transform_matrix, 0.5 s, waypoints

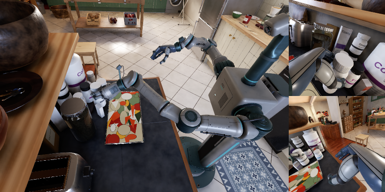R 501 -224 226, 50 58 -64, 76 -65 0, 59, tips 15 10 122, 21 84 123, 4 85 123, -13 85 119, -28 87 105. L 821 24 143, 76 -34 -55, -42 -91 -2, 59, tips 14 -11 122, 23 -84 123, 6 -85 124, -8 -29 65, -17 -31 57. Camera 562 558 717, 0 -68 -73, -100 -6 6
right matrix: 0.412 0.763 0.498 0.501 0.489 -0.647 0.585 -0.224 0.768 0.003 -0.640 0.226; gripper: 0.059; thumb: 0.015 0.010 0.122; index: 0.021 0.084 0.123; middle: 0.004 0.085 0.123; ring: -0.013 0.085 0.119; little: -0.028 0.087 0.105
left matrix: 0.493 -0.418 0.763 0.821 -0.243 -0.908 -0.340 0.024 0.835 -0.018 -0.550 0.143; gripper: 0.059; thumb: 0.014 -0.011 0.122; index: 0.023 -0.084 0.123; middle: 0.006 -0.085 0.124; ring: -0.008 -0.029 0.065; little: -0.017 -0.031 0.057

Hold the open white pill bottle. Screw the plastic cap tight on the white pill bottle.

right matrix: 0.411 0.763 0.498 0.501 0.490 -0.646 0.585 -0.223 0.769 0.003 -0.640 0.226; middle: 0.004 0.085 0.122
left matrix: 0.492 -0.418 0.764 0.826 -0.244 -0.908 -0.340 0.028 0.836 -0.019 -0.549 0.119; gripper: 0.044; thumb: 0.018 -0.045 0.113; index: 0.022 -0.065 0.122; middle: 0.006 -0.063 0.119; ring: -0.008 -0.029 0.063; little: -0.016 -0.030 0.058
